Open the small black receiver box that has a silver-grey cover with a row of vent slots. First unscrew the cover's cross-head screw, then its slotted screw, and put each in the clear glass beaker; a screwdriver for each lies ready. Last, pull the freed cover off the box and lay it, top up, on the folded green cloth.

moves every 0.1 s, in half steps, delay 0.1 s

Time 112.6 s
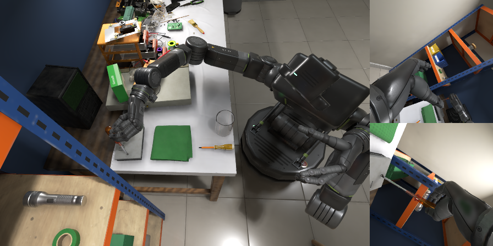C559 R432646333418519446556510418015t514530624i520560625m504560624r487559621l472557610e500656438 L563621304403495522522492597096t515512623i521394624m504394625r487393622l472396602e602688281

R495504506500446500500
R498504505500458500500
hold
hold
R502504501502498501500
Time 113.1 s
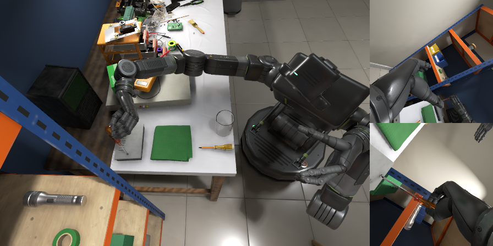C559 R432646334444518420582509444015t514530624i520559625m504560624r487559621l472557610e498658424 L563621304403495522522492597096t515512623i521394624m504394625r487393622l472396602e603688281

hold
hold
R502500501500500500500
R502498501500504500500
R503496497502518501500
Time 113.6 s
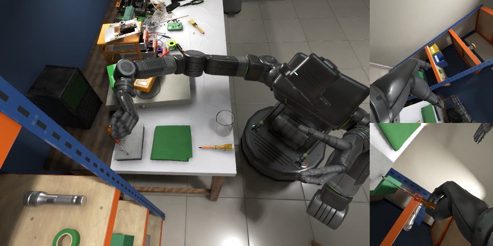C559 R432646334444518419583509445015t514530624i520560625m504560624r487559621l472557610e499658423 L563620304403495522522492597096t515512623i521394624m504394625r487393622l472396602e603688281

R507496494502534501500
R509498495500546500500
R511498494500554500500
R510498492500554500500
R511498490499548502500t505544477i499472486
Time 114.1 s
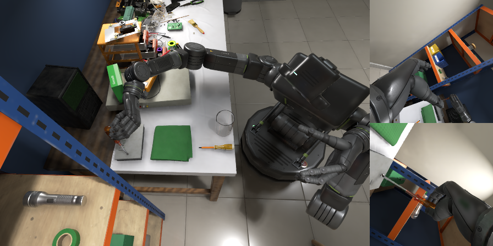C559 R431646333423519439564510423015t515530624i520559625m504560624r487559621l472557610e499657436 L563620304403495522522492597096t515512623i521394624m504394625r487393622l472396602e603688281

R509498491499544502500e519442502
R508498493500542500500e519440487
R505500494501540498500e515454476
R503500493500540500500e509470467
R501500492500544500500e504480453
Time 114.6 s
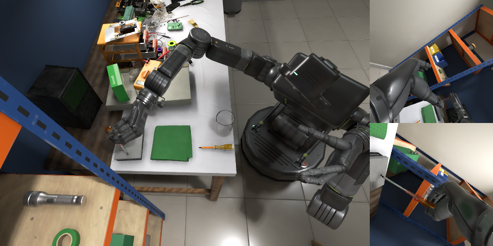C559 R432646332406519471531510406015t515530624i521559625m504560624r487559621l472557610e504644438 L563620304403495522522492597096t515512623i521394624m504394625r487393622l472396602e603688281

R501498489500552500500e502486437
R501498489498560499500e506484419
R499498488497562501500e509486403
R500496491499550502500e509494416
R502496496500528500500
